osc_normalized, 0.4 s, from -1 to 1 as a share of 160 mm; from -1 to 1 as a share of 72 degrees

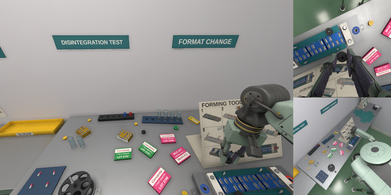R 545 -233 150, 0 1 -100, 16 99 1, 24. Base. Camera 245 15 540, 86 14 -49, 16 -99 0

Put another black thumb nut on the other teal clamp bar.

[0.005, -0.078, -0.197, -0.001, 0.000, 0.021, 0.65, 0.000, 0.000, 0.000]
